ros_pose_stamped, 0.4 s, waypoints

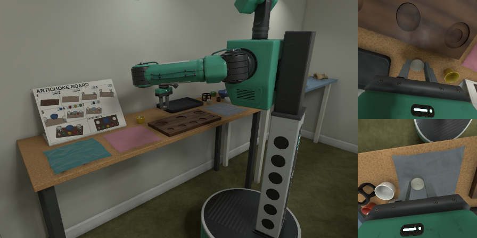R 294 -389 87, -1 -1 -100, 24 97 -1, 37. L 599 30 87, 0 0 -100, 15 99 0, 37. Base. Camera -270 1142 523, 53 -77 -35, -83 -56 -1
right_pose: {position: {x: 0.2938, y: -0.3890, z: 0.0869}, orientation: {x: -0.119, y: -0.993, z: 0.003, w: 0.005}}
right_gripper: {position: 0.0367}
left_pose: {position: {x: 0.5991, y: 0.0303, z: 0.0868}, orientation: {x: -0.073, y: -0.997, z: 0.001, w: 0.001}}
left_gripper: {position: 0.0367}
base: {forward: 0.0000, left: 0.0000, turn_left: 0.000}

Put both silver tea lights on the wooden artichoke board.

right_pose: {position: {x: 0.3749, y: -0.2541, z: 0.0884}, orientation: {x: -0.092, y: -0.996, z: 0.000, w: 0.001}}
right_gripper: {position: 0.0333}
left_pose: {position: {x: 0.5523, y: 0.1083, z: 0.0866}, orientation: {x: -0.072, y: -0.997, z: 0.002, w: 0.002}}
left_gripper: {position: 0.0332}
base: {forward: -0.0001, left: 0.0001, turn_left: 0.000}
